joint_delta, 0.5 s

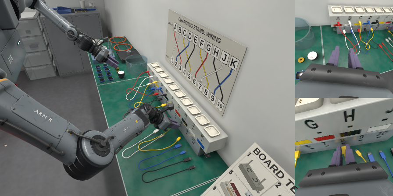R joints 41 26 -77 74 5 -47 -105, 644 -122 55, 77 1 -64, 1 -100 0, 15. L joints 78 86 -121 121 2 -20 -102, 463 352 186, 72 -25 -64, -33 -94 0, 30. Torso joints 524. Base. Camera 294 -663 713, 27 74 -61, 94 -34 1

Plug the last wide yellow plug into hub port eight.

R516475519451465520504485 L502499501498498501502500 B500500500
